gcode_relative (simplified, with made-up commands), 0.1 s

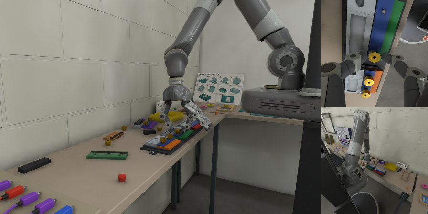R 375 258 854, -5 -2 -100, -93 -36 5, 28, tips 0 -27 176, 30 124 157, 0 24 178, -30 124 157. Base. Camera -129 963 1085, 64 -75 -17, -76 -65 1

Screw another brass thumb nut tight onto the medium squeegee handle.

G91 G1 X0.0 Y0.0 Z0.0 A0.0 B0.0 C-1.6 S20.0
M100 (thumb) 0.0 1.7 0.0
M100 (middle) 0.0 -2.7 0.0
